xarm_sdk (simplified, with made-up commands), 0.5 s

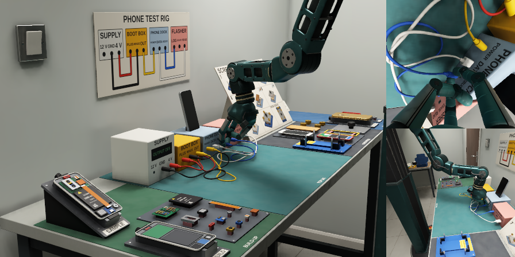R 491 -126 39, 44 5 -90, 89 10 44, 20, tips 0 29 106, 12 7 154, -11 6 154. Base. Camera -381 1265 454, 57 -79 -22, -81 -59 -1
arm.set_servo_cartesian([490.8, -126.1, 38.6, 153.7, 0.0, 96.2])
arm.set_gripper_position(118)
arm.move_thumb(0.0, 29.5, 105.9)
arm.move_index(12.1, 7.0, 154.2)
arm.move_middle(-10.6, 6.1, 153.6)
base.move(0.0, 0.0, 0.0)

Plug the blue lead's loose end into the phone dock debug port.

arm.set_servo_cartesian([497.8, -126.0, 38.7, 153.7, 0.0, 96.2])
arm.set_gripper_position(32)
arm.move_thumb(0.0, 30.2, 105.1)
arm.move_index(-3.7, -2.1, 145.3)
arm.move_middle(5.4, -3.3, 144.3)
